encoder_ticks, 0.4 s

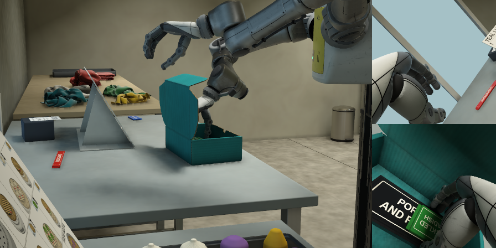R joints 70 27 -96 113 25 -69 92, 539 88 828, 0 0 -100, 90 44 0, 64, tips 12 11 134, 25 91 135, 6 91 135, -11 92 131. L joints 74 102 -94 127 -9 -29 104, 622 383 1111, 56 0 -83, -81 21 -55, 34, tips 14 -26 134, 25 -76 135, 6 -76 136, -12 -76 131. Torso joints 721. Base. Camera 416 1770 1182, 9 -98 -18, -100 -9 0
2850,2358,954,3330,2331,1264,3096,64,12,11,134,25,91,135,6,91,135,-11,92,131,2886,3213,974,3488,1946,1717,3232,34,14,-26,134,25,-76,135,6,-76,136,-12,-76,131,721,0,0,2048

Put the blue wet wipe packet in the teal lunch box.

2893,2391,981,3416,2378,1213,3107,64,12,11,134,25,91,135,6,91,135,-11,92,131,2884,3213,974,3487,1943,1717,3234,34,14,-26,134,25,-76,135,6,-76,135,-12,-76,131,722,0,0,2048
